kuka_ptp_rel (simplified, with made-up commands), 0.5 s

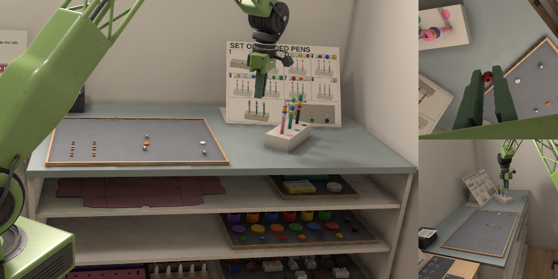R joints 18 38 88 0 54 71, 879 -261 166, 0 0 -100, -100 -2 0, 14. Torso joints 547. Base. Camera -543 -702 579, 86 36 -35, 41 -91 8

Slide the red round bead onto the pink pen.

PTP_REL {A1 2.08, A2 6.23, A3 -14.08, A4 0.08, A5 8.10, A6 -2.62}
GRIP(12.6)
